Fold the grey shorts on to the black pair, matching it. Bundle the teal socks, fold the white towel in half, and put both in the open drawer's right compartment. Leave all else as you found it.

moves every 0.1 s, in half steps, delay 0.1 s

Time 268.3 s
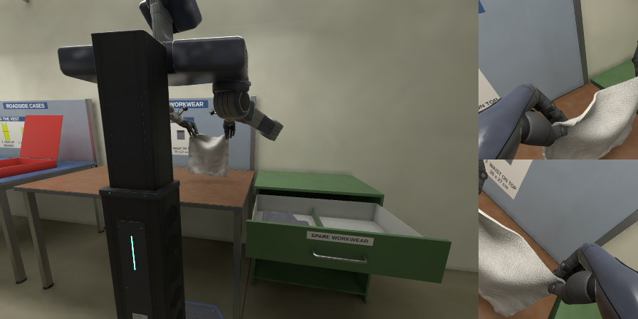C510 R479516549499598521494479598000t517540625i522552626m505548627r488547622l472549610e537501465 L426515557546589505469521407000t514462625i521447626m504446625r487453621l472451609e351514477

hold
hold
hold
hold
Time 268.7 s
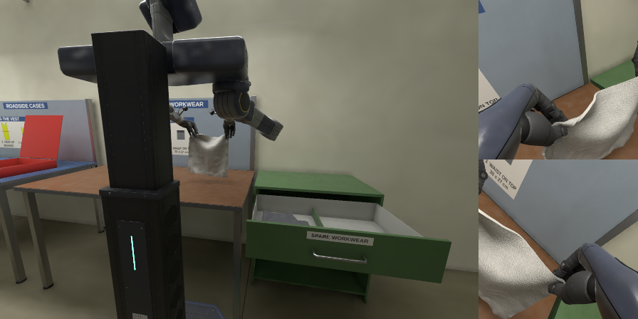C510 R479516549499598521494479598000t517540625i522552626m505548627r488547622l472549610e537501465 L426515557546589505469521407000t514462625i521447626m504446625r487453621l472451609e351514477

hold
hold
Re484522503
Re468546502
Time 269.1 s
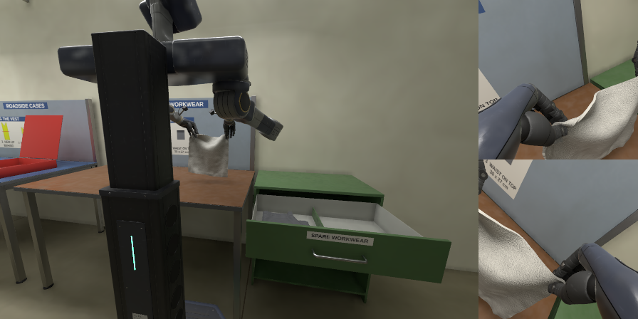C510 R479516549499598521494479598000t517540625i522552626m505548627r488547622l472549610e536503466 L426515557546589505469521407000t514462625i521447626m504446625r487453621l472451609e351514477

Re458554503
Re454552501
Re452548501
R500498497e452542501
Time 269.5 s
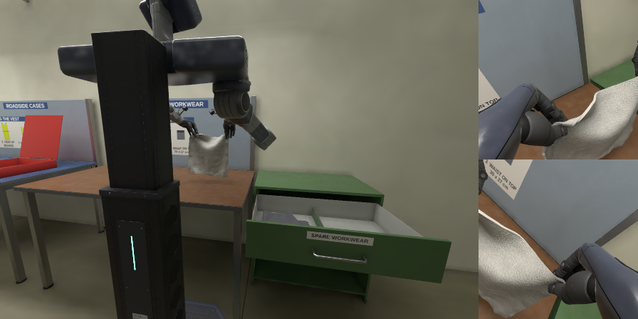C510 R479516549498598521494479598000t517540625i522552626m505548627r488547622l472549610e529512466 L426515557546588505469521407000t514462625i521447626m504446625r487453621l472451609e351514477

Re452538501 L500498497
R502500506e464522503 L501498507
R505500519 L502498522
R509500534 L504502533
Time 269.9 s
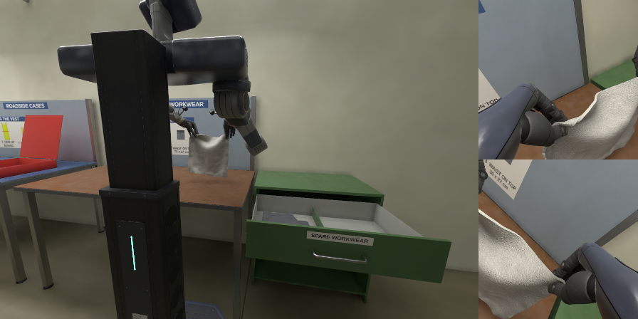C510 R479516551499598520494479598000t517540625i522552626m505548627r488547622l472549610e519520466 L426515559546589505469521407000t514462625i521447626m504446625r487453621l472451609e352513478

R510500544 L504508543
R508506545503500500500 L507512546500502500500
R508514542 L505518545501502502500
R509524536506502501500 L505528537504504505500
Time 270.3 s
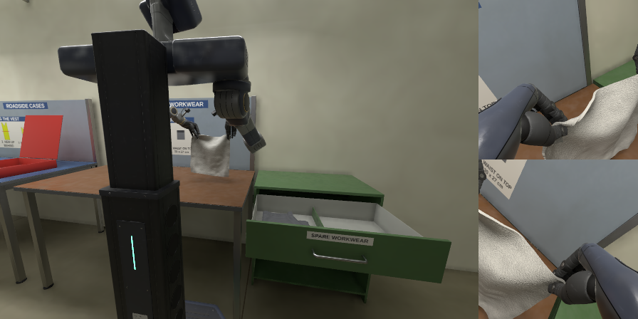C510 R481517560499598521494479598000t517540625i522552626m505548627r488547622l472549610e518517468 L427517568546589504468521408000t514462625i521447626m504446625r487453621l472451609e355511482

R507536531508500501500 L505536532504506505500
R504546515508500501500 L504542517505506503500
R502546496507500499500 L499546498507506505500e502516493
R499544480507500499500 L496544483505506506500
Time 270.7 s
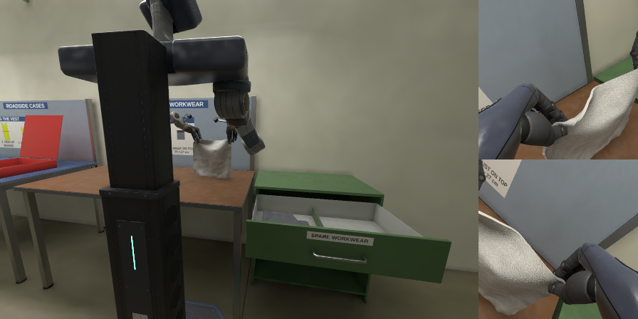C510 R482527566498596526494474596000t517540625i522552626m505548627r488547622l472549610e517522466 L427528574543590505462523410000t514462625i521447626m504446625r487453621l472451609e359513483

R497544471508502501500 L496542473505506506500
R497540464508500501500 L498540466505506503500
R494534458508500501500 L497534461504508505500
R495532455506500501500 L494530458504506505500
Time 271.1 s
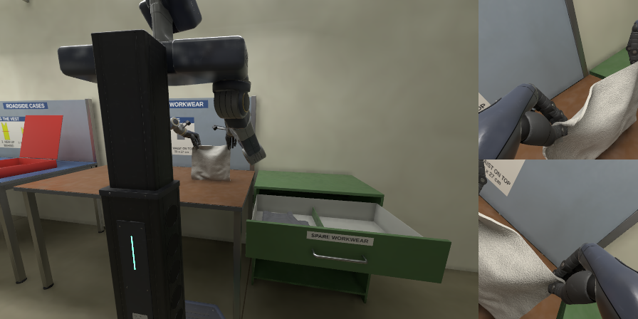C510 R481535560498595532494468595000t517540625i522552626m505548627r488547622l472549610e517530459 L427536569540591506458524413000t514462625i521447627m504446625r487453621l472451609e358518479

R493530454506500501500e502536455 L493528454504506505500
R495530453506500501500 L495530453504508505500
R493530454506500501500 L495530455504508505500
R493532457506500501500 L494530458504506505500e489522468
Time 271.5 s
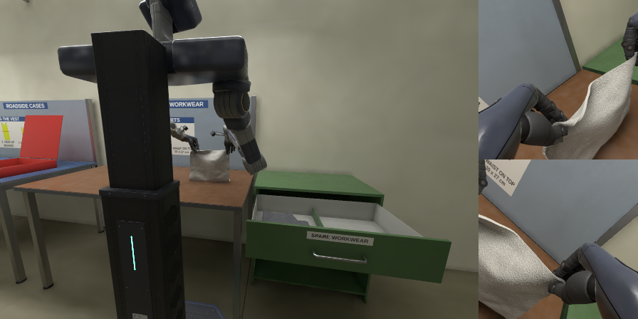C510 R479543549498593537495463593000t517540625i522552626m505548627r488547622l472549610e516541445 L425543558537593507451525416000t514462625i521447627m504446625r487453621l472451609e354527470

R496532457506500501500 L494532458504506505500e489520468
R494532458506500501500 L494532458504506505500
R494534458506500501500 L497532458504506505500
R496534457506500501500 L497532458504506505500
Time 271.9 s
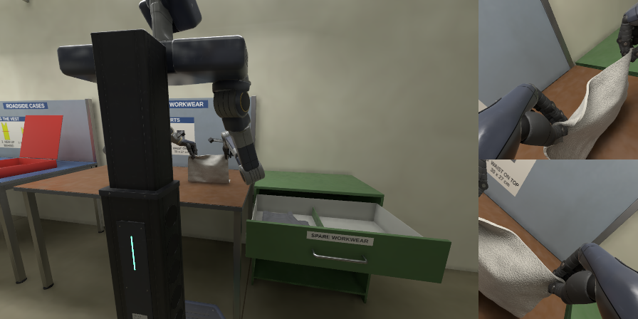C510 R478551540497591541495459591000t517540625i522552626m505548627r488547622l472549610e512548431 L423551549534594508447526419000t514462625i521447627m504446625r487453621l472451609e353532461

R494534458506500501500 L494534458501506504500
R494534458506500501500 L493534459501506504500
R494534458504500499500 L496534460504506505500
R494534458504500499500 L496532460504506505500
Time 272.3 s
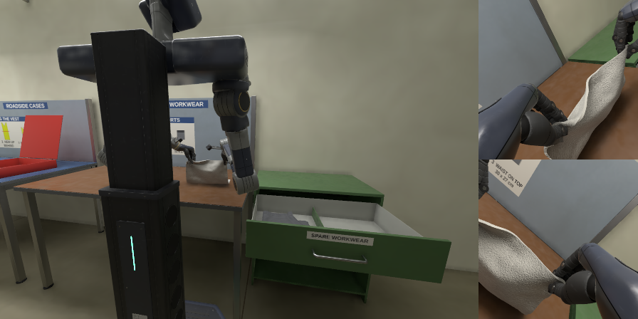C510 R477557532497590544495456589000t517540625i522552626m505548627r488547622l472549610e506552420 L422558542531595509443526422000t514462625i521447627m504446625r487453621l472451609e353537454

R496534460507500499500 L496534460504506505500
R496536460506500501500 L496534460504506505500e506520459
R496534460506500501500 L496534460504506505500e506518459
R494534458506500501500 L494534461501506504500
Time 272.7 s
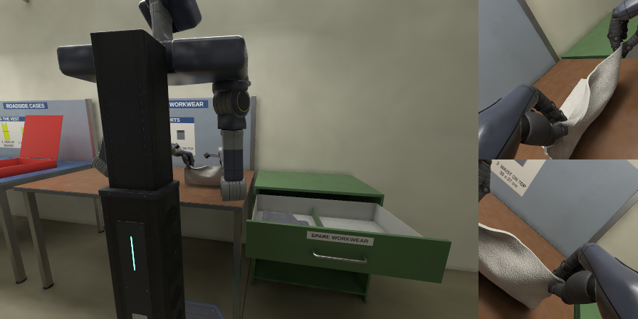C510 R475566523497587548495451587000t517540625i522552626m505548627r488547622l472549610e491554401 L421566532528595511439527426000t515462625i521447627m504446625r487453621l472451609e355543442

R494536458506500501500 L496534460501506504500
R496536460506500501500 L496536460504508505500
R496536460506500501500 L496534460504508505500
R496536460506500501500 L496534460504506505500
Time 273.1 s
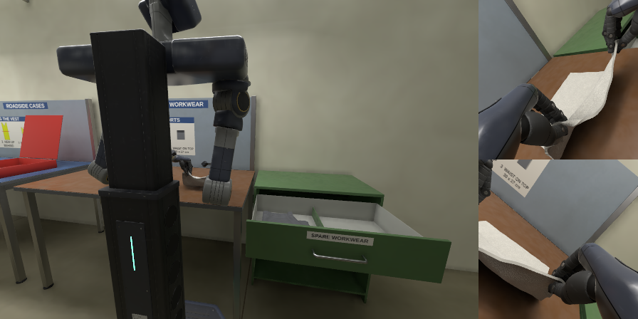C510 R474574514497585552495448585000t517540625i522552626m505548627r488547622l472549610e481550388 L419574524526596512434526430000t515462625i521447627m504446625r487453621l472451609e360548431

R494536458506500501500 L496536460504506505500
R494536458507500502500 L496534460504506505500
R496534460508500501500 L497534461504506505500e506500459
R496534460 L497532461502506506500e469486468
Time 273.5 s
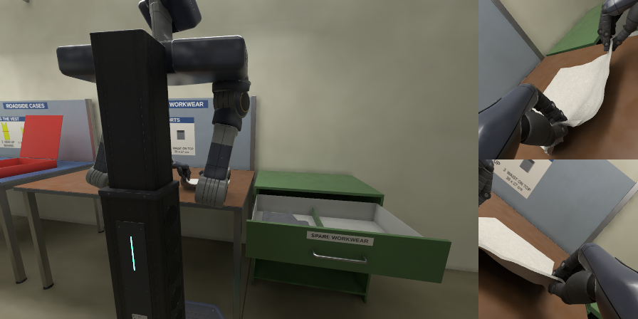C510 R473581507496583556495444583000t517540625i522552626m505548627r488547622l472549610e480547380 L419581517524596514431527433000t515462625i521447627m504447625r487453621l472451609e366551422

R494534458506500501500 L493532459502506506500e447478473
R493532457506500501500 L493530457503506503500e440472477
R495528455506502501500 L493530454503506503500e440468480
R497522461504502499500 L496524460503506503500e450470486
